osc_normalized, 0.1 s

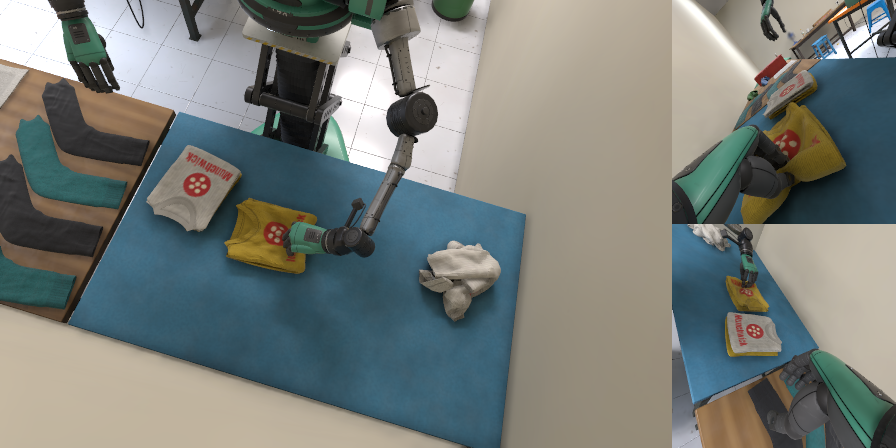R 368 -346 214, 0 1 -100, 81 59 1, 46, tips 15 16 124, 21 77 125, 4 77 125, -13 77 122, -28 79 109. L 564 188 28, 1 -27 -96, -2 96 -27, 0, tips 14 -37 125, 20 -52 126, 3 -51 126, -13 -48 122, -28 -49 109. Base. Camera 874 296 1031, -36 -2 -93, -28 95 9

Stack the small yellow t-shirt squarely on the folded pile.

[0.000, 0.000, 0.000, 0.000, 0.000, 0.000, 0.04, 0.000, 0.000, 0.000, 0.000, 0.000, 0.000, 0.000, 0.000, 0.000, 0.000, 0.000, 0.000, 0.000, 0.000, 0.000, 0.002, -0.006, 0.039, -0.008, 0.007, 0.000, 1.00, 0.000, 0.000, 0.000, 0.000, 0.000, 0.000, 0.000, 0.000, 0.000, 0.000, 0.000, 0.000, 0.000, 0.000, 0.000, 0.000, 0.000, 0.000]
